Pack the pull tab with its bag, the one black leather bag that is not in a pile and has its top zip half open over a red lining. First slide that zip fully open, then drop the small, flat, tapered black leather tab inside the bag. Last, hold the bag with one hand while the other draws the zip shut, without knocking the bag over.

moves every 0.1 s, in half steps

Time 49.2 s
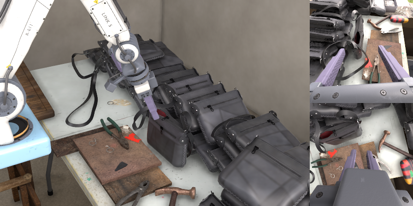C530 R505662509535591523523516404025e446543471 L489663570549561437425492434080e417569575

R530546672491440444500 L552604494496524480500
R521540661494448449500 L546596494497522482500
R512532635497458459500 L535580495499518485500
R507522595499470472500 L525556495499512489500
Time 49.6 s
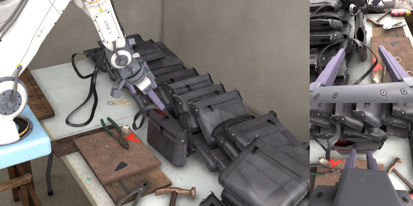C530 R508668531548582531549504413025e451551487 L496676569546556431418497443080e426588580

R503512554499484485497
hold
L503504499
hold
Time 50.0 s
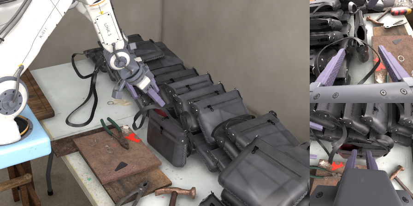C530 R508669538551579534555500416022e451554491 L497680569546555430417500445080e427593581

hold
L500500500
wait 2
R502506501503500499500 L505516491
R505514504503498499500 L513536479
R509526505 L525564464501498498500
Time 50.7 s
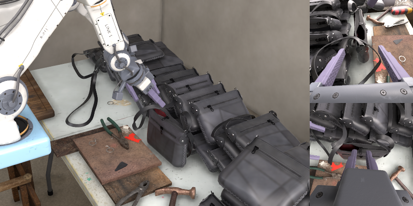C530 R509670538552578534555500417022e452555492 L498683567546555430417500445080e428595580

R511536506503498497500 L533586452
R513542506501498496500 L538602443500496500500
R512544508503496497500 L540606437500496500500
R514540509503496497500 L538598441
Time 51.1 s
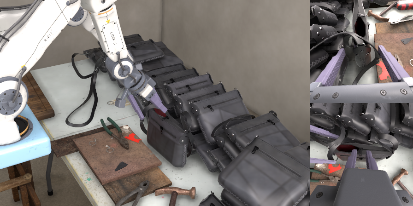C530 R511677539552577536557500417022e456559495 L504698558547554431417500444080e433606577

R512536508 L534582448500498500496
R510530508 L528562459
R511524506 L521542469500498500490
R511520506 L513524481
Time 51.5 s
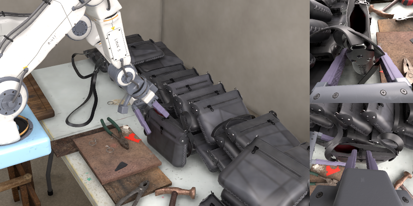C530 R512681540552577537557501418022e459564497 L508707552548554431418500443066e436616572

R511516506 L506512489501498498460
R507514504 L503504497501500498460
R507510504 L501502498500500500460
L501502498500500500460
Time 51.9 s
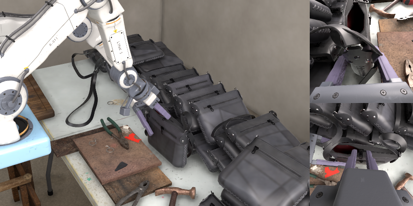C530 R514683541552577537557501418022e460566498 L509708551548554431418501443055e437617572

L499502497500500500460
R500502500
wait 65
R502504501
R504508499499502497500
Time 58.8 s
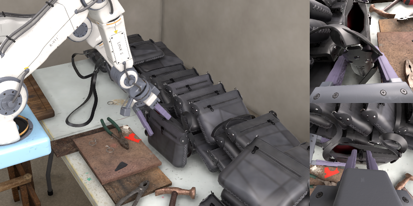C530 R514684541552577537557501418022e461567498 L509708551549554431418501443055e437617572

R504512499
R503514499
R502514501500500500500
R500516500
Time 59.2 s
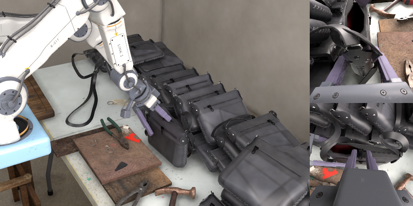C530 R514686541553576536557500418022e461569499 L509708551549554431418501443055e437617572

hold
R500500500 L500500500
hold
hold
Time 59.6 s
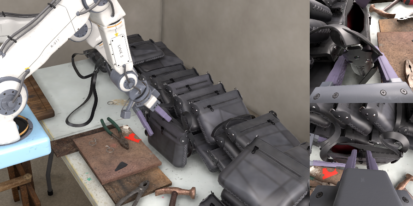C530 R514686541554576537557500418022e461569499 L509708551549554431418501443055e437617572

hold
hold
hold
R500500500500500500486
hold
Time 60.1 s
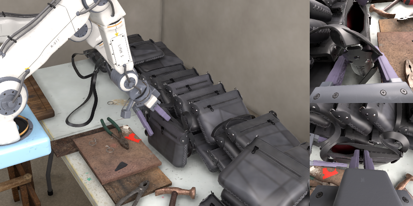C530 R514686541553576537557500418009e461569499 L509708551549554431418501443055e437617572

hold
R501500498500500500497
hold
R505498491
R513496481
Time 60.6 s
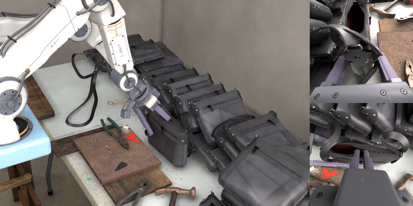C530 R515686541553576537557500418009e462569499 L509708551549554431418501443055e437617572

R525496464
R536496449
R544498437
R548498432
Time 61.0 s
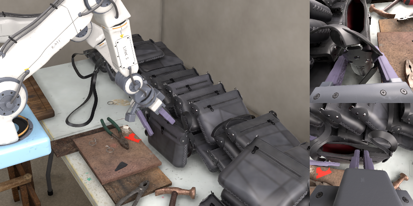C530 R519685534553576537557500418009e465568494 L509708551549554431418501443055e437617572

R545498435
R540498442
R531498456
R523500468
